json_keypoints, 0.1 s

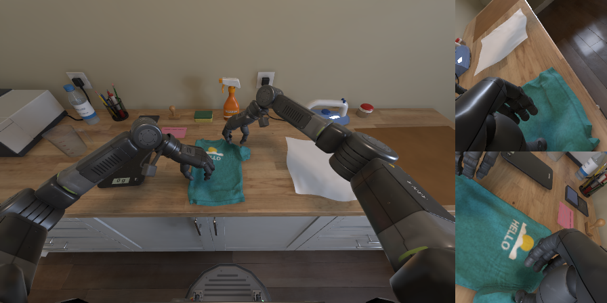R 570 -34 992, -1 0 -100, 12 99 0, 33, tips 15 23 124, 21 70 126, 4 71 125, -13 71 121, -28 73 109. L 391 97 998, 0 -2 -100, -8 100 -2, 33, tips 15 -23 124, 21 -71 125, 4 -70 125, -13 -71 121, -27 -73 109. Base. Head 0 48. Camera 72 1 1480, 67 0 -74, 0 -100 0
{"right": {"points": [570.7, -33.3, 1111.8, 566.5, -60.1, 991.9, 572.7, -7.3, 991.7], "thumb": [15.0, 22.6, 124.1], "index": [21.2, 70.4, 125.6], "middle": [3.9, 71.0, 125.0], "ring": [-13.0, 71.1, 121.2], "little": [-27.6, 73.3, 109.4]}, "left": {"points": [390.7, 99.6, 1118.2, 388.7, 123.4, 997.6, 393.2, 70.8, 998.7], "thumb": [15.2, -22.7, 123.9], "index": [21.0, -70.6, 125.1], "middle": [3.7, -70.5, 125.2], "ring": [-12.8, -70.9, 121.2], "little": [-27.4, -73.3, 109.5]}, "base": [0.0, 0.0, 0.000], "head": [-0.001, 0.836]}

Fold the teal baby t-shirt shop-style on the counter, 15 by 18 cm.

{"right": {"points": [584.1, -23.5, 1104.4, 580.8, -50.7, 984.5, 586.4, 2.4, 984.2], "thumb": [15.1, 22.3, 124.1], "index": [21.2, 70.5, 125.6], "middle": [4.0, 71.1, 124.9], "little": [-27.5, 72.9, 109.4]}, "left": {"points": [375.8, 67.0, 1112.5, 374.3, 93.5, 992.5, 377.8, 40.6, 992.5], "thumb": [15.3, -22.5, 123.9], "index": [21.0, -70.6, 125.0], "middle": [3.7, -70.6, 125.1], "ring": [-12.8, -71.0, 121.1], "little": [-27.3, -72.9, 109.4]}, "base": [0.0, -0.1, 0.000], "head": [-0.004, 0.834]}
